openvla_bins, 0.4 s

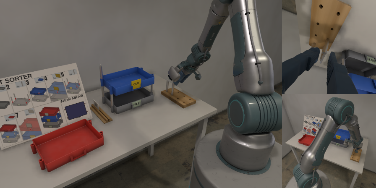R 202 -68 1250, -34 52 78, -79 29 -54, 25. Camera 1465, 0 -87 -49

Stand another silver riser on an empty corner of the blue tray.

118 142 153 128 128 128 70
